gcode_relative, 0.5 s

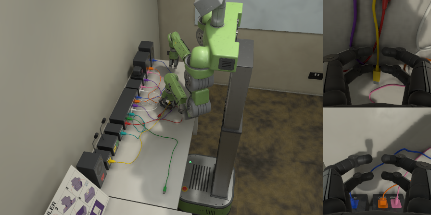R 356 -521 925, 0 0 -100, -1 100 0, 14, tips 19 -15 131, 18 15 131, -18 15 131, -18 -15 131. L 325 -138 853, 13 1 -99, 97 -23 12, 14, tips 19 15 131, 18 -15 130, -18 -14 130, -18 15 131. Base. Camera -31 1261 2249, 20 -69 -70, -97 -24 -4

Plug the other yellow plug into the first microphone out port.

T1 G91 G1 X0.0 Y0.0 Z0.0 A0.0 B0.0 C0.0 S14.7
T2 G91 G1 X0.0 Y0.0 Z0.0 A0.0 B0.0 C0.0 S0.0
T2 M100 (thumb) 0.0 -5.5 0.0
T2 M100 (index) 0.0 7.4 0.1
T2 M100 (middle) 0.0 6.4 0.1
T2 M100 (ring) 0.0 -7.2 0.1
